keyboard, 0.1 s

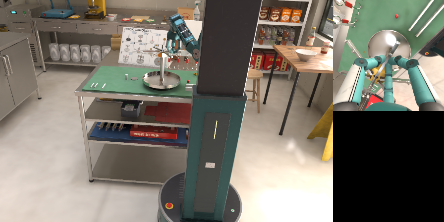R 61 507 1681, -2 98 20, -2 20 -98, 4, tips 0 -16 152, 6 4 149, -7 4 148. Base. Camera 1558, 2 49 87, 100 -4 0

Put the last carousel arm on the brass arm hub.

> thumb 0 -2 0 index 1 1 0 middle -1 1 0
